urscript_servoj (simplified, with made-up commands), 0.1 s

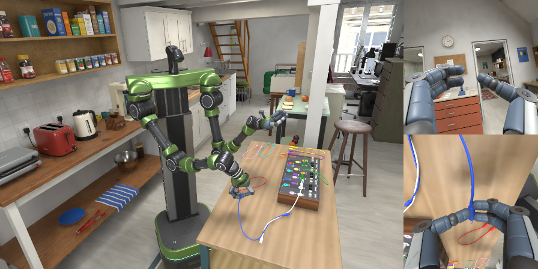R joints -30 38 76 22 -77 162, 606 162 98, -8 12 -99, -60 -80 -4, 2, tips 0 -8 125, 12 11 130, -12 11 130. L joints 40 3 141 57 -51 29, 497 480 450, 69 53 50, 69 -70 -21, 21, tips 0 20 129, 12 -18 131, -12 -18 131. Torso joints 529. Base. Camera 1491 -329 877, -87 29 -39, 34 94 -5
right: servoj([-0.5235, 0.6713, 1.3303, 0.3846, -1.3476, 2.8346])
right: rq_move(251)
right: set_thumb([0.000, -0.008, 0.125])
right: set_index([0.012, 0.011, 0.130])
right: set_middle([-0.012, 0.011, 0.130])
left: servoj([0.6902, 0.0480, 2.4556, 0.9866, -0.8983, 0.5085])
left: rq_move(213)
left: set_thumb([0.000, 0.020, 0.129])
left: set_index([0.012, -0.018, 0.131])
left: set_middle([-0.012, -0.018, 0.131])
set_torso([0.529])
set_base([0.000, 0.000, 0.0000])

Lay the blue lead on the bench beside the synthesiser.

right: servoj([-0.5319, 0.7743, 1.3109, 0.3467, -1.3995, 2.7655])
right: rq_move(255)
right: set_thumb([0.000, 0.010, 0.111])
right: set_index([0.012, -0.005, 0.119])
right: set_middle([-0.012, -0.008, 0.118])
left: rq_move(212)
left: set_thumb([0.000, 0.019, 0.129])
left: set_middle([-0.012, -0.019, 0.131])
set_base([0.000, 0.000, 0.0001])
